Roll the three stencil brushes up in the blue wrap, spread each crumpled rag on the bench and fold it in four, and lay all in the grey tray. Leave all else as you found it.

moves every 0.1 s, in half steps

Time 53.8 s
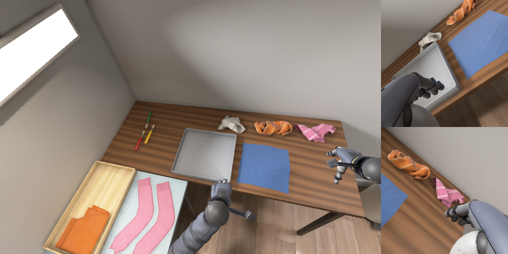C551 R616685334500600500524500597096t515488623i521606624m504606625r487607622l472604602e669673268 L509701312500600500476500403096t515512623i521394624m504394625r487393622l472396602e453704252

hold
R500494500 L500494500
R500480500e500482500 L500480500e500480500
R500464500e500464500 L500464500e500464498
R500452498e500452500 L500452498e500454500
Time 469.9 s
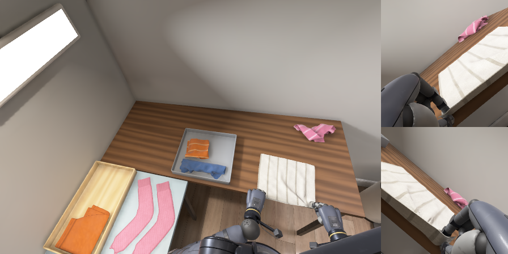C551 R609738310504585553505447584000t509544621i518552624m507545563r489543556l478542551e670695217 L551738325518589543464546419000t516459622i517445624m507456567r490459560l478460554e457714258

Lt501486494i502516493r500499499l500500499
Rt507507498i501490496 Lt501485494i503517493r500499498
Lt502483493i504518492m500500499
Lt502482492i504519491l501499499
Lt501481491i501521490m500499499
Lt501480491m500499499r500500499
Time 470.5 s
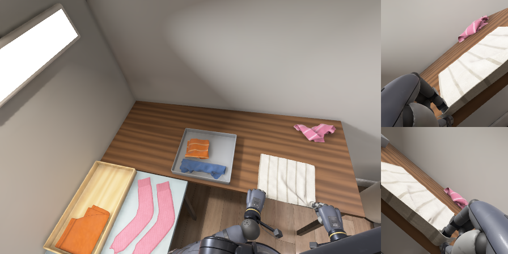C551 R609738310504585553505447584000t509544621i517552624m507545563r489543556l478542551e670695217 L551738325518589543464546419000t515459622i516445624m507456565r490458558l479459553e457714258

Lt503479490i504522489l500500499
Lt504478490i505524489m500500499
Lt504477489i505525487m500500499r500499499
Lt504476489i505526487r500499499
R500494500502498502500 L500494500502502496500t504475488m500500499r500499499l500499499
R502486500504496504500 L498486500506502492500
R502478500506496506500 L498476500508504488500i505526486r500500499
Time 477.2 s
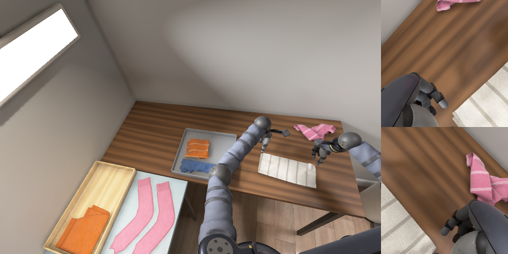C551 R627727365488594469504532595017t515524624i515569625m506543574r490540566l478539559e664675284 L569726385489592463447463423019t515477625i515429626m506456574r490460566l479461559e505681329

R518482511526494499500 L506480492508530492500t501503500i500498500
R522484509526494499500 L508482488508532490500
R524486509526496499500 L509482486508532490500t500502500i500498500
R526486509528496499500 L511484482506532490500
R526488507528494499500 L515484479506532492500t500502500i500498500
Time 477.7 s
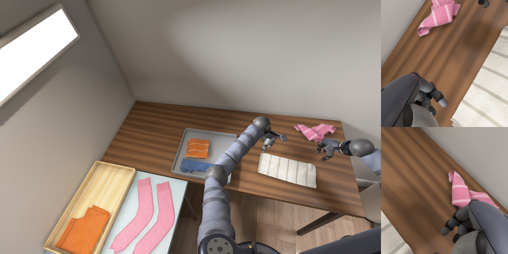C551 R633723368490599493500507600017t515524624i515569625m506543574r490540566l478539559e671676275 L572722382487596474424474440023t515479625i515427626m506456574r490460566l479461559e501682329

R528488505526494499500 L515484475508532492500
R532490505526496499500 L515486471508530490500t500503500i500498500e484504499
R534492505526496499500 L515488465508530490500t500502500
R534492503526496499500 L518488459506532492500t500502500i500498500
R536494501528494499500 L520490453506532492500
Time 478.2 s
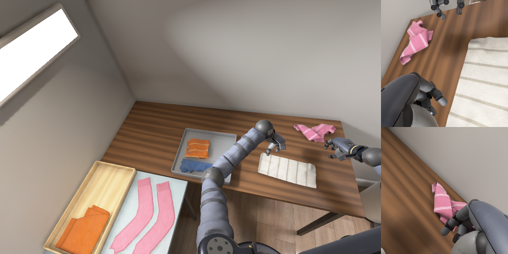C551 R642720371491598516495483598017t515524624i515569625m506543574r490540566l478539559e676676265 L576718373488598485409484463027t515482625i515424626m506456574r490460566l479461559e497684327

R538496499526494499500 L520490453506530492500t500502500i500498500
R532498499522496501500 L516494457506524492500
R522498501516498501500e511494478 L511496466504518494500
R512502500 L505498482502510496500
L502500494
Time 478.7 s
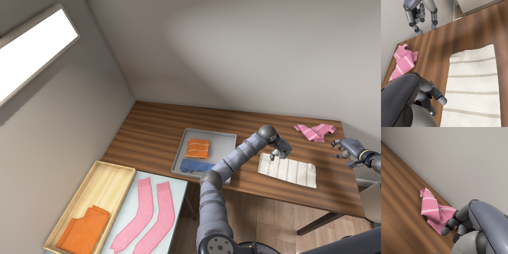C551 R648720371491595530493469595017t515524624i515569625m506543574r490540566l478539559e679676258 L580717365492599492403490478029t515484625i515423626m506456574r490460566l479461559e495687326

R500500500500500500500
hold
hold
L506504496500506500500
L516510493502514498500i500499500
L525516487502522496500
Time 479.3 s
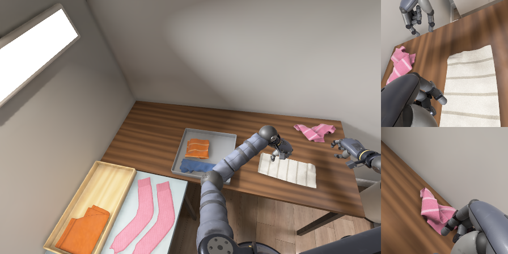C551 R648720371491595530492469595017t515524624i515569625m506543574r490540566l478539559e679676258 L581718364492599492402491483029t515484625i515423626m506456574r490460566l479461559e497687325

L529522485504528494500t500501500
L529524485504530494500
L527524485504530494500t500501500i500499500
L523522487504530494500
L520524489504530494500t500501500
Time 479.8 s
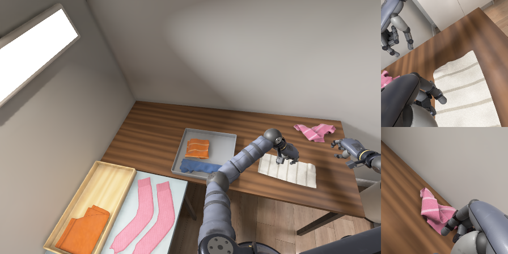C551 R648720371491595530493469595017t515524624i515569625m506543574r490540566l478539559e679676258 L588724361495600497400495507031t515485625i515422626m506456574r490460566l479461559e502689324

L516524491504528494500
L514524491502526494500
L510522492502520496500
L508522494500514498500
L506524494500510500500
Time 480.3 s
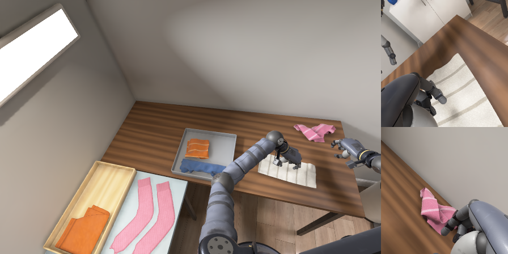C551 R648720371491595530493469595017t515524624i515569625m506543574r490540566l478539559e679676258 L592731359499600500405499530031t515485625i515421626m506456574r490460566l479461559e507689323

L504524496500508500500
L504518498500506498500
L502512498500506498500
hold
L498502500
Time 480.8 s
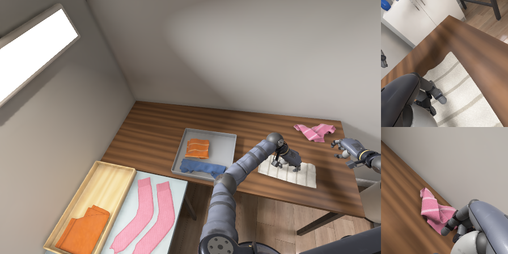C551 R648720371491595530493469595017t515524624i515569625m506543574r490540566l478539559e679676258 L593735358500600500407500536031t515485625i515421626m506456574r490460566l479461559e509690323

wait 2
L500500500
L500504500
L500506500
L500508498
L500508498
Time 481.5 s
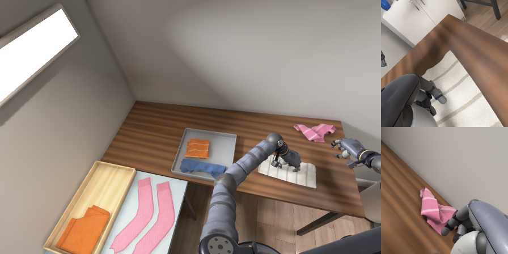C551 R648720371491595530493469595017t515524624i515569625m506543574r490540566l478539559e679676258 L593736358500600500407500536031t515485625i515421626m506456574r490460566l479461559e509690322

L500508500
L498508500i500499500
L498510500
Li500498500
hold
Lt501499500i500501500
Lt501498500i499500500
L498508500t500496500i500503500
Lt501492499i501508499m500500497r500500497l500500498
Lt501490499i501509499
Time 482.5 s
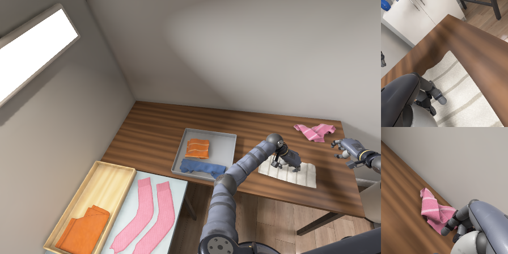C551 R648720371491595530493469595017t515524624i515569625m506543574r490540566l478539559e679676258 L593736358500600501407500536029t515484624i515424625m506456573r490460566l479461559e510691322

L498510500t501486498i501514498m500500497r500500497l501500497
Li501510499m500500497r500500497
Lt500493499i500506499m500500497r500500497l501499497
Lt500498500i500501500l500500498
Lt500501501i500498501m500501500r500499500l501500500
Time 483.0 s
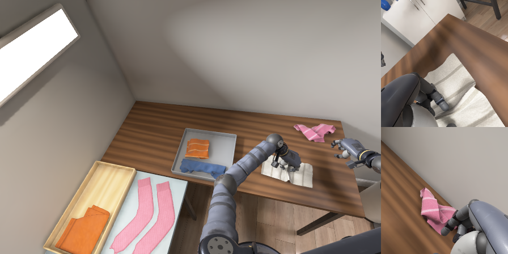C551 R648720371491595530493469595017t515524624i515569625m506543574r490540566l478539559e679676258 L593737358500600501407500536011t515472623i516436624m507456568r490460561l479461555e510691322

Lt500505501i499494501m500500502r500500502l500500502
L498510502t500507501i499492501m500499504l500501503
Lt500508501i499491501r500500502l500500502
Lt500508502i499492502m500500502r500500502l500500502
Lm500500502r500500502l500500502
L496510500
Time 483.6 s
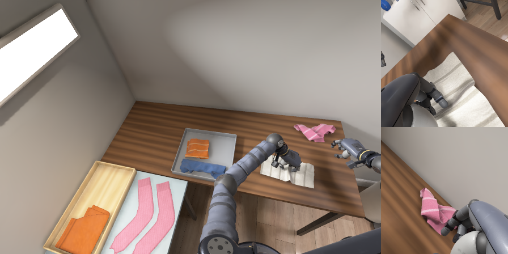C551 R648719371491595530493469595017t515524624i515569625m506543574r490540566l478539559e679676258 L594737358500600501407500536020t515477624i515429625m507456573r491460564l479461558e510691322

Lt500501500i500498500m500501502r499500502
Lt500494499i500504499m500501500r499499500
L498510500t501489498i501509498m500501497r500499498l500499498
Lt501482496i502516497r500500497l501500497
Lt502476493i503522494m500500497r500500497l501500497
L498508500t502478492i503521493m500500497r500500497l501500498
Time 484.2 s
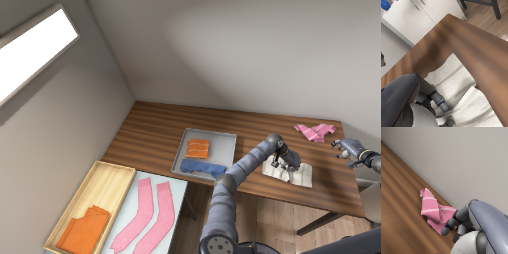C551 R648720371491595530493469595017t515524624i515569625m506543574r490540566l478539559e679676258 L593737358500600500407500536000t516461621i517443622m507457571r490460563l479461557e510691322

Lt501488496i502511496m500500497r500500497l500500498
L496506500t501495499i501505499m500500497r500500497l500500498
L498508500t500499500i500502500m500500497l500500498
Lt499501501i499500501m500500497r500499497l500499498
Lt499502501i499499501r500500498
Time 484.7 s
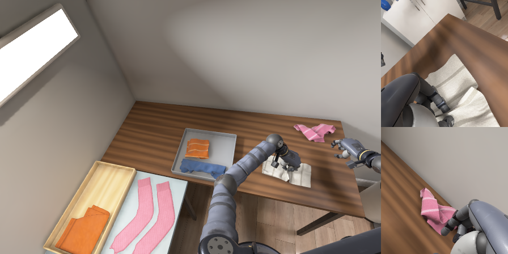C551 R648719371491595530493469595017t515524624i515569625m506543574r490540566l478539559e679676258 L593737358500600500407500536000t516460621i517444622m507457566r490460559l479461554e510691322

Lt499504502i499497502m500500501r500500501l501500500
L498510502t500508502i499493502l500500503
Lt500510503i499491503m499500507r500500505l500501503
Lt499510502i498490502
Lt499510502i498489502l500500502
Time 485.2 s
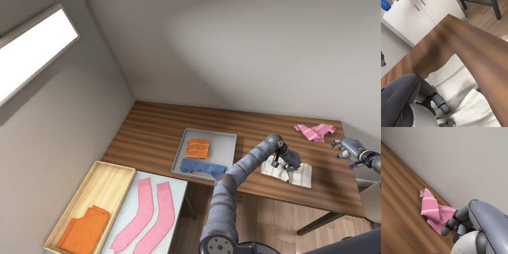C551 R648719371491595530493469595017t515524624i515569625m506543574r490540566l478539559e679676258 L594737358500600501407500536003t515466623i516440624m506457572r490460563l478461556e510691322

Lt499510502i498490502m500500502r500500502l500500502
L496510500t500509502i499490502m500500502r500500502
Lt500504501i499494501r500500503l501500503
Lt500496500i500502500r500500501l501500501
Lt501490498i501508498m500500497r500499498l501500499
